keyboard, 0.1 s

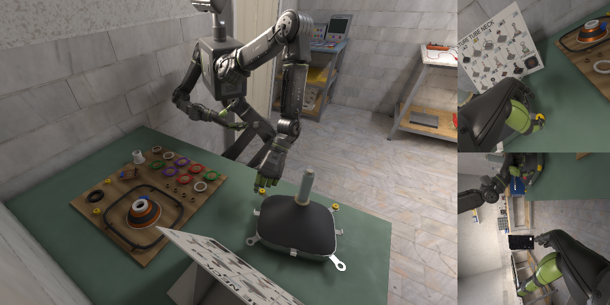R 40 476 894, 92 -34 20, 37 59 -72, 96, tips 15 -12 123, 21 106 124, 4 106 125, -13 107 122, -28 104 102. L 93 560 525, -20 98 1, 44 8 89, 31, tips 15 -15 125, 15 -79 125, 6 -44 71, -10 -41 62, -21 -39 57. Base. Camera 650, -2 62 78, 100 3 0

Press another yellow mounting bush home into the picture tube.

L> a24 r3 s11 e2 l1 middle 0 0 1
